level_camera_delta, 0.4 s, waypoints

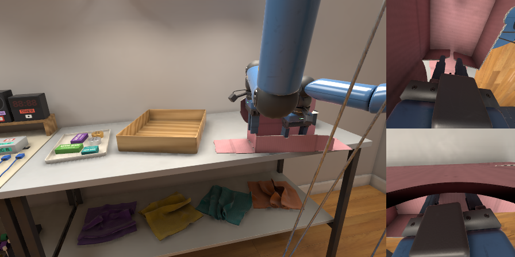R 389 364 846, -2 99 15, 99 0 14, 63. L 226 309 839, 0 100 1, -1 1 -100, 27. Base. Camera 1121, -1 34 94, 100 3 0

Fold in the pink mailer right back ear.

R559479498493503532461 L500510499499500500503 B500500500
